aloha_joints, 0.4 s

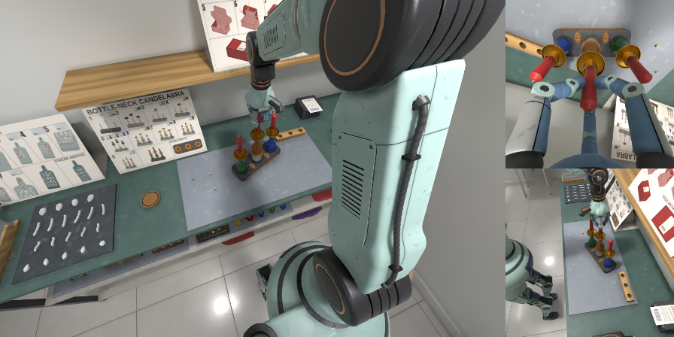R joints 1 20 97 0 54 -83, 512 -10 278, 8 0 -100, 15 99 1, 15, tips 0 -16 146, 14 8 146, -14 8 146. Torso joints 306. Base. Head -20 57. Camera 36 186 746, 51 -19 -84, -35 -94 0
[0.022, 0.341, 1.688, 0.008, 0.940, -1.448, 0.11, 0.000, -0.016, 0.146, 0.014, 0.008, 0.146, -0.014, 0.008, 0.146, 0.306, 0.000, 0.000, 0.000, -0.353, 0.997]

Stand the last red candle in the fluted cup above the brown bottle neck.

[0.022, 0.350, 1.699, 0.008, 0.919, -1.448, 0.00, 0.000, -0.004, 0.140, -0.001, -0.002, 0.137, 0.000, -0.001, 0.138, 0.306, 0.000, 0.000, 0.000, -0.353, 0.996]
